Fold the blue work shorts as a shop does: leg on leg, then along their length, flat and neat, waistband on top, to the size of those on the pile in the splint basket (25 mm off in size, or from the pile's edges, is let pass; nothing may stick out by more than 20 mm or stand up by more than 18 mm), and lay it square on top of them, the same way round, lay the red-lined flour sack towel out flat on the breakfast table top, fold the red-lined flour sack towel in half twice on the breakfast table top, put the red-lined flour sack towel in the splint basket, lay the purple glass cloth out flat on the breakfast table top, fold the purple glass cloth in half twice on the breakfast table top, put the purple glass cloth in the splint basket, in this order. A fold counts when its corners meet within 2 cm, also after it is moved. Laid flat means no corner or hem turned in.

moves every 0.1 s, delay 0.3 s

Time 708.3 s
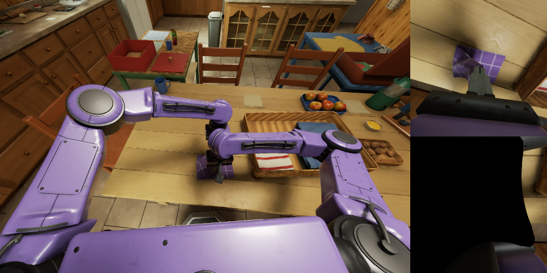C555 R510641309497600505599503510005e597588303 L510638335498600494599503510002e442552305

R514518501500500502500 L516519502501500502500
R513518501500500502500 L515520502
R513518501500500502500 L514520501e518521499
R512518500 L513521501500500501500
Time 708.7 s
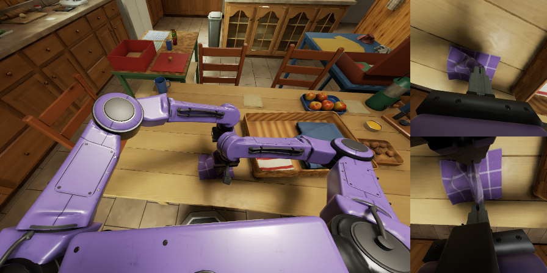C555 R517647310495600505599504510005e603591298 L517645336495600494599505510002e450557305

R511519500500500502500 L512521501500500502500
R510518500 L511521501
R508516500 L509518501
R506511500499500501500 L507513501
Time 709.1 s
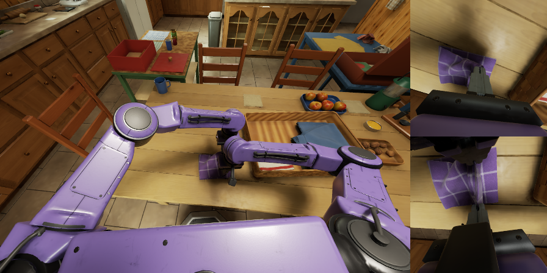C555 R522653310493600505599507510005e608593293 L522652336494600494599507510002e456564305

hold
R501502500
hold
hold
